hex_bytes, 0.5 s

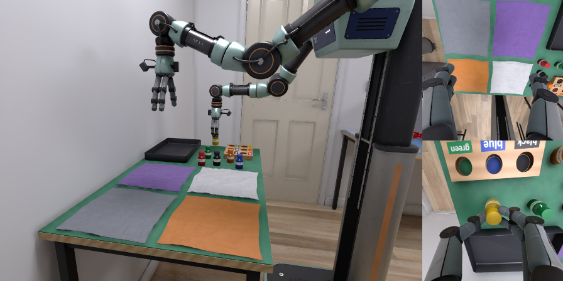R 32 277 1266, 0 100 1, -18 1 -98, 18, tips 0 -18 145, 12 17 146, -12 17 146. L -144 71 760, 0 100 0, 17 0 99, 126, tips 0 75 145, 12 -74 147, -12 -74 147. Base. Camera 386, 0 24 97, 100 -2 0

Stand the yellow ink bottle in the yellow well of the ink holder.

B176C7749800800800FA2800800800800800800800800800800800800800800800000800800800800800800800800800800800800
